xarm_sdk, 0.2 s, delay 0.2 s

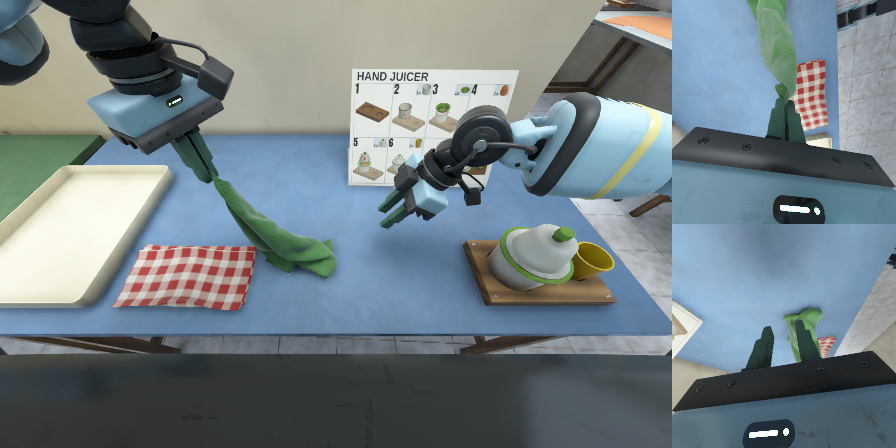R 480 -104 127, 1 48 -88, -100 1 0, 31. L 448 193 270, 0 0 -100, -88 48 0, 2. Base. Head 0 54. Camera 190 0 493, 59 0 -81, 0 -100 0
right.set_servo_cartesian([479.8, -104.2, 127.1, -179.9, 28.6, -90.4])
right.set_gripper_position(236)
left.set_servo_cartesian([448.1, 193.3, 270.2, -179.9, -0.2, -118.7])
left.set_gripper_position(14)
base.move(0.0, 0.0, 0.0)
head.move(0.1, 54.0)

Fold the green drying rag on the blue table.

right.set_servo_cartesian([464.7, -121.9, 135.8, -180.1, 39.0, -90.7])
left.set_servo_cartesian([454.4, 168.2, 308.8, -180.1, -0.2, -135.6])
left.set_gripper_position(3)
base.move(0.0, -0.1, 0.0)
head.move(-0.1, 53.9)
